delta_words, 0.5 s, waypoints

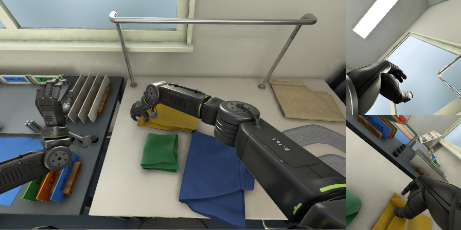R -142 584 413, 4 100 -1, -99 4 14, 21, tips 12 16 104, 12 63 106, 5 36 62, -9 34 55, -19 34 49. L -321 332 351, 0 -3 100, 0 100 3, 32, tips 13 -17 104, 18 -62 106, 4 -62 106, -10 -62 102, -23 -64 92. Base. Head 0 53. Camera 1392, 0 80 60, 100 0 0

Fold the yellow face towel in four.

R right 4 up 60 near 10 tipaway 1 tipleft 8 open 1t500499500i500500500m500500500r500500499l500500500 L right 0 close 1t500500500i499501500m500500500r500500500l500500500
